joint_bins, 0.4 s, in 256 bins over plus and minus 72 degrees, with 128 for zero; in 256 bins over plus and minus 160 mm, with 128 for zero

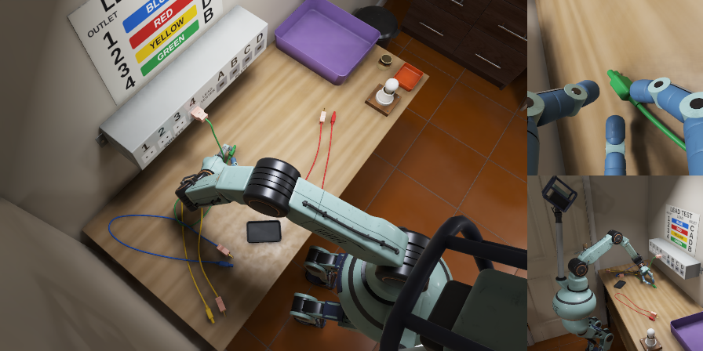R joints 2 52 86 -68 64 -37, 516 -228 825, -7 -83 -55, 5 54 -84, 30, tips 0 -23 146, 20 11 147, -20 12 146. Torso joints 242. Base. Camera 267 280 1978, 9 -38 -92, -94 -33 4

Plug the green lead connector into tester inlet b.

131 132 128 121 125 132 54 128 128 128 128 128 128 128 128 128 128 128 128 128
